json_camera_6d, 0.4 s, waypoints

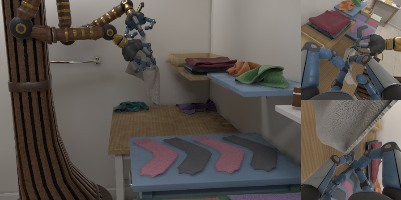R 5 -196 1827, 77 53 37, 56 -26 -79, 3, tips 0 -8 178, 34 0 132, 2 15 180, -34 0 133. L -40 -374 1953, 38 75 -54, -25 -48 -84, 2, tips 0 9 178, 34 0 132, -1 -12 179, -34 0 132. Camera 1282, -1 -98 -20
{"right": {"position": [0.005, -0.196, 1.827], "rotation": [0.320, -0.807, 0.495, 0.558, -0.262, -0.788], "gripper": 0.003, "thumb": [0.000, -0.008, 0.178], "index": [0.034, 0.000, 0.132], "middle": [0.002, 0.015, 0.180], "ring": [-0.034, 0.000, 0.133]}, "left": {"position": [-0.040, -0.374, 1.953], "rotation": [0.892, -0.451, -0.006, -0.248, -0.479, -0.842], "gripper": 0.002, "thumb": [0.000, 0.009, 0.178], "index": [0.034, 0.000, 0.132], "middle": [-0.001, -0.012, 0.179], "ring": [-0.034, 0.000, 0.132]}}

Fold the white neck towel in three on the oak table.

{"right": {"position": [0.002, -0.190, 1.836], "rotation": [0.309, -0.831, 0.462, 0.561, -0.233, -0.794], "gripper": 0.000, "thumb": [0.000, -0.004, 0.175], "index": [0.034, 0.000, 0.132], "middle": [0.000, 0.005, 0.176], "ring": [-0.034, 0.000, 0.133]}, "left": {"position": [-0.039, -0.384, 1.952], "rotation": [0.929, -0.370, 0.009, -0.193, -0.504, -0.842], "gripper": 0.000, "thumb": [0.000, 0.005, 0.175], "index": [0.034, 0.000, 0.132], "middle": [0.000, -0.005, 0.176], "ring": [-0.033, 0.000, 0.133]}}
